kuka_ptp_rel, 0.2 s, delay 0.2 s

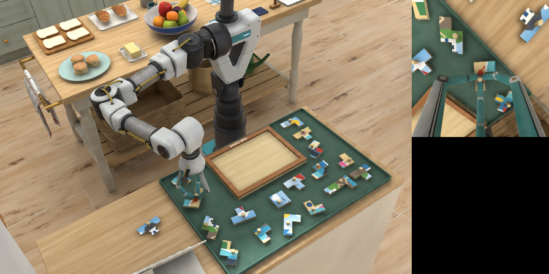R joints 82 82 -68 98 -92 96 1, 477 -460 40, 0 0 -100, -97 -24 0, 8, tips 0 -12 197, 8 5 197, -8 5 197. Torso joints 249. Base. Camera 1322 -860 1193, -64 35 -69, 53 84 -7

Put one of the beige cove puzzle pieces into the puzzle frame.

PTP_REL {A1 0.41, A2 -1.46, A3 1.04, A4 5.43, A5 1.07, A6 1.41, A7 -7.41}
GRIP(0.0)
